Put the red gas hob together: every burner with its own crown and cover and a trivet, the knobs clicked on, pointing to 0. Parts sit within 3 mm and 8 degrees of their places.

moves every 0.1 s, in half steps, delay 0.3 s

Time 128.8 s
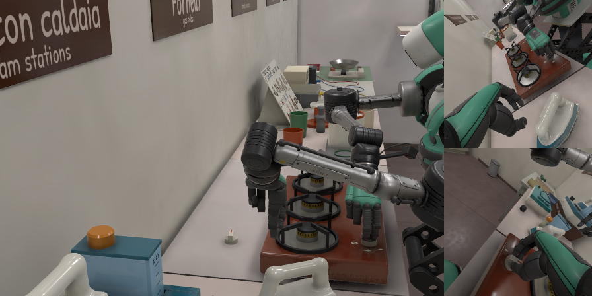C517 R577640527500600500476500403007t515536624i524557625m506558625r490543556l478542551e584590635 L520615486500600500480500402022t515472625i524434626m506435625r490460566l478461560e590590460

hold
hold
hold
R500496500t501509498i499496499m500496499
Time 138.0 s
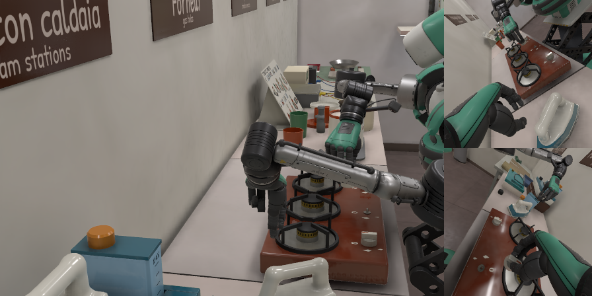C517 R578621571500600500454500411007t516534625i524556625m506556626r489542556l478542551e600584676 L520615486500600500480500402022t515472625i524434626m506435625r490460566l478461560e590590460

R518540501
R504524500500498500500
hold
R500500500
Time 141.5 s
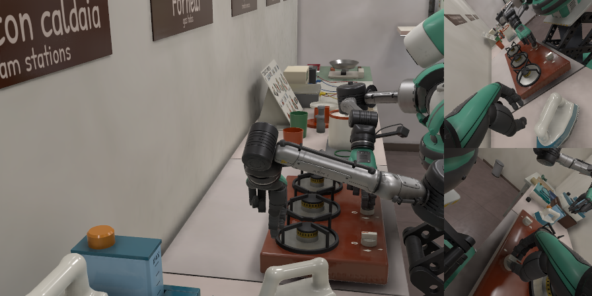C517 R587640570500600500477500403007t516534624i524556625m507555625r490543556l478542551e602595677 L520616485500600500480500402022t515472625i524434626m506435625r490460566l478461560e590590460

hold
R500498502500500498500
R500494502
R500494502
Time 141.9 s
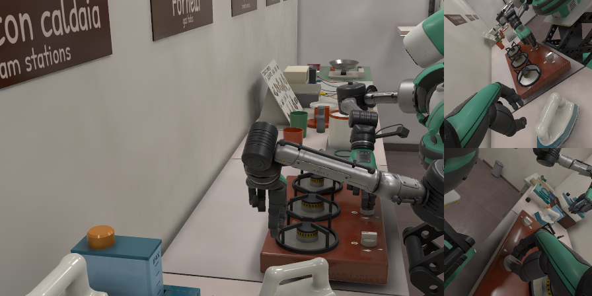C517 R587640570500600500477500403007t516534624i524556625m507556626r490543556l478542551e602595677 L520615485500600500480500402022t515472625i524434626m506435625r490460566l478461560e590590460

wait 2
Rt500509498i499496499m499495498
R500498502t500499500i500499500m500499500
Ri500501500m500501500
Rt500498500i500501500m500501500
R500486500t500498499i500502499m500502499
R498470500500502500500t500497499i500502499m500502499
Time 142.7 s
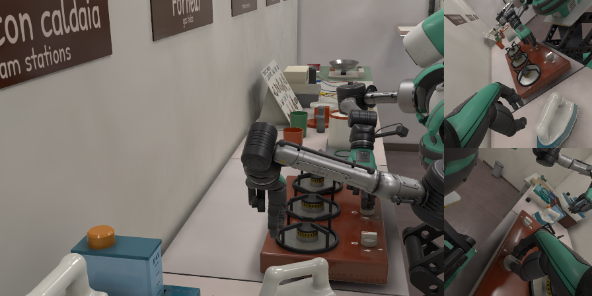C517 R587640570501600500477500403010t516533625i525558626m507557627r490543556l478542551e602595677 L520615485500600500480500402022t515472625i524434626m506435625r490460566l478461560e590590460

R488460503500512500500t500492500i499509499m500510499r500499504l500499503
R476458506500524500500t499488500i499514500m500514499
R465456509500530500500t499484501i499517501m500518500r500498507l501498506
R461456509500534500500t500482500i500518500m500517500r500500504l501499503 L500500500
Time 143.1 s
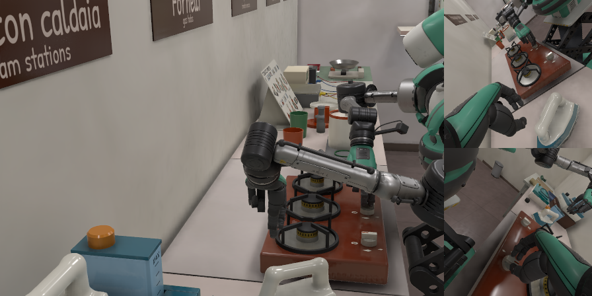C517 R586634570501600500473500404016t516529624i524561625m507561626r490543557l478541551e602592677 L520615486500600500480500402022t515472625i524434626m506435625r490460566l478461560e590590460

R461456509502536500500t500482500i500518500m500518500r500501503
R461456509502536500500t500483500i500517500m500517500r500500502l500500502
R459456509500536500500t500490500r500500502
R461456509500534500500
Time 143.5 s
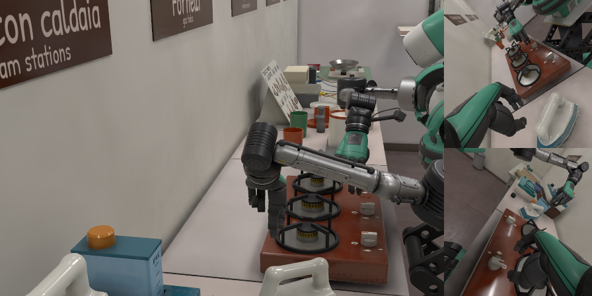C517 R578625572500600500450500413058t515509624i524583625m507583625r490542563l478540556e601587677 L520615486500600500480500402022t515472625i524434626m506435625r490460566l478461560e590590460

R461460509500534502500r500499501l501500502
R465468509502532502500r500499501
R474488506502524500500
R486506503500514500500r500499501
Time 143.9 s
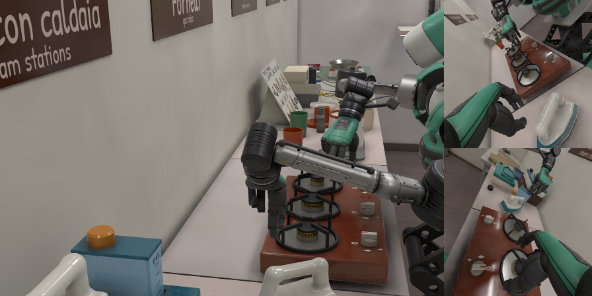C517 R570617574500600500432500427079t515499624i524594626m507594625r490542564l478539558e600581675 L520615486500600500480500402022t515472625i524434626m506435625r490460566l478461560e590590460

R494510500
R498504500
hold
hold
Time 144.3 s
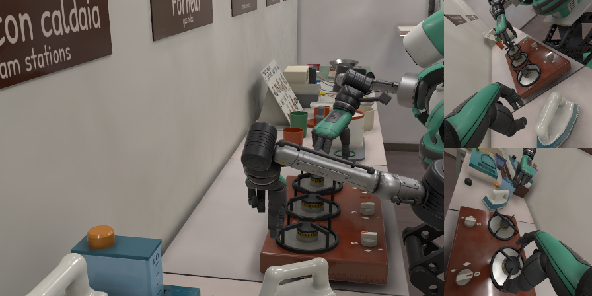C517 R565615575500600500421500438080t515499624i524594626m507594625r490540566l479539559e599579674 L520615485500600500480500402022t515472625i524434626m506435625r490460566l478461560e590590460

hold
hold
R502500502
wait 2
R500500500
hold
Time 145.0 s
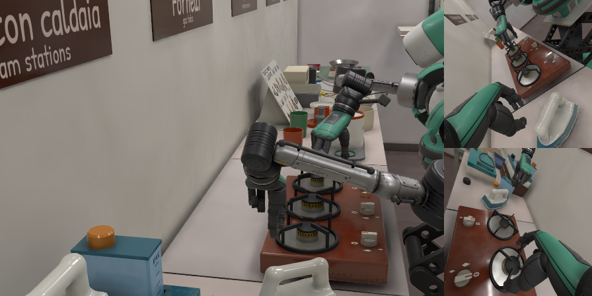C517 R565615575500600500421500438080t515499624i524594626m507594625r490540566l479539559e599580674 L520615486500600500480500402022t515472625i524434626m506435625r490460566l478461560e590590460

hold
hold
hold
hold
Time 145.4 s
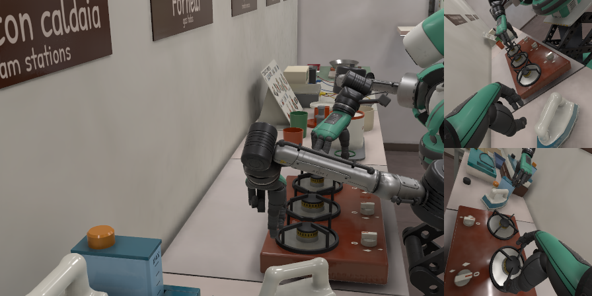C517 R565615575500600500421500438080t515499624i524594626m507594625r490540566l479539559e599580674 L520615485500600500480500402022t515472625i524434626m506435625r490460566l478461560e590590460

hold
hold
hold
hold
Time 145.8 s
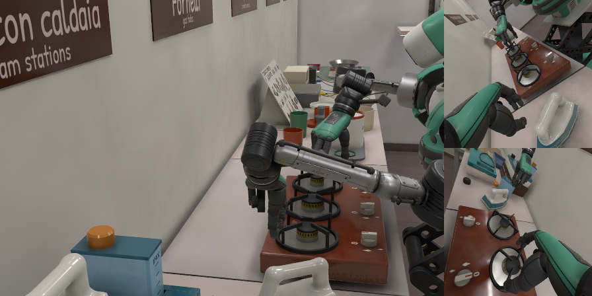C517 R565615575500600500421500438080t515499624i524594626m507594625r490540566l479539559e599580674 L520615486500600500480500402022t515472625i524434626m506435625r490460566l478461560e590590460

done
